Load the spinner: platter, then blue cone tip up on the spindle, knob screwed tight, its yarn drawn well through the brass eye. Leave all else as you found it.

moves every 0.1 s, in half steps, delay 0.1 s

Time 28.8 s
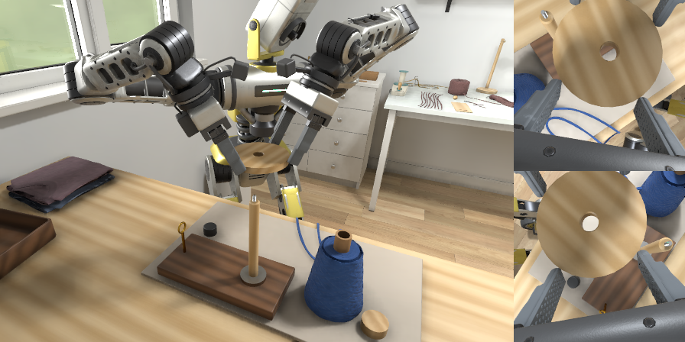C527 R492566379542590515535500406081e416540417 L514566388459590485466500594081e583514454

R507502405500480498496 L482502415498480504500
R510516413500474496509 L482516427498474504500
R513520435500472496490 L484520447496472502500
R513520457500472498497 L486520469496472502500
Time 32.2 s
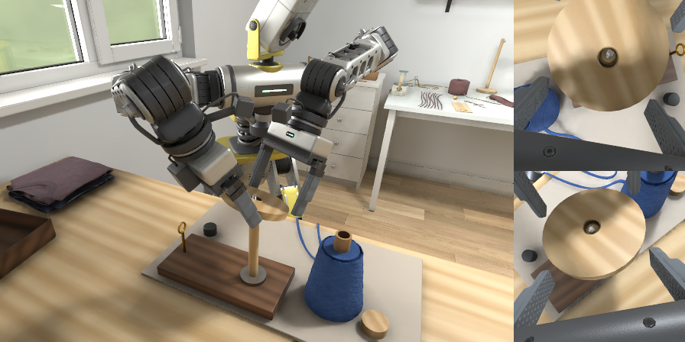C527 R494575356536589527562499421106e444543405 L510581369464589472438500579106e569526444

L500502500
R500502500500498500472 L500500500500500500472
hold
hold
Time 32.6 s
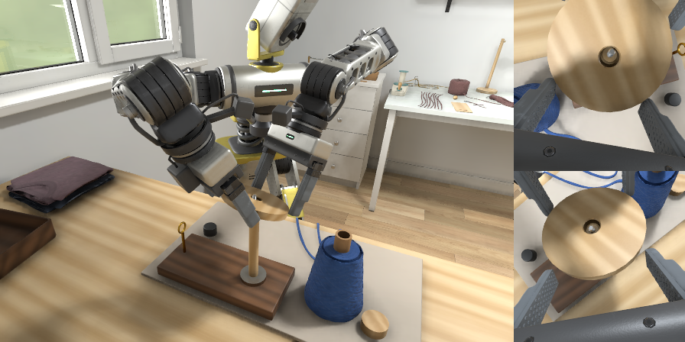C527 R494575356536589527562499421086e445543404 L511581369465589472438500579085e569526444

hold
L494496496498500502492
hold
R506502506502498500496
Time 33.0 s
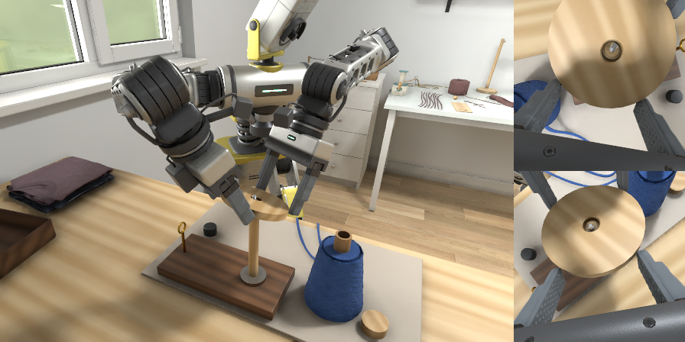C527 R493575355536589527562499421080e445543405 L511582369465590473438500579081e570526444

hold
hold
L492494497498500504505
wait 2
R504506504 L494488496
R502510502 L494484496
R502512502 L494480496
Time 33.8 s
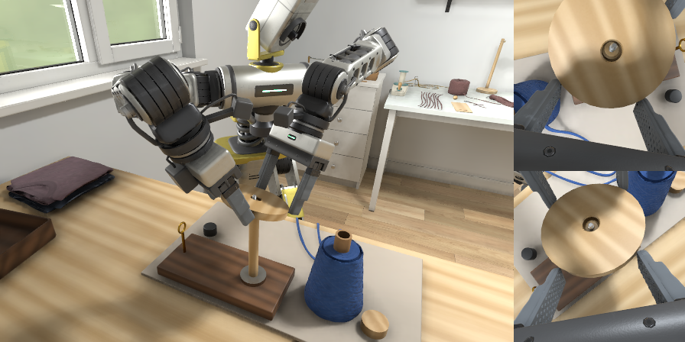C527 R493575355535589527562500421080e445543404 L511581370465590473438499579080e570526444

R502514502 L494482496
R504516504
R506518506 L492496495
R506524506 L492512495
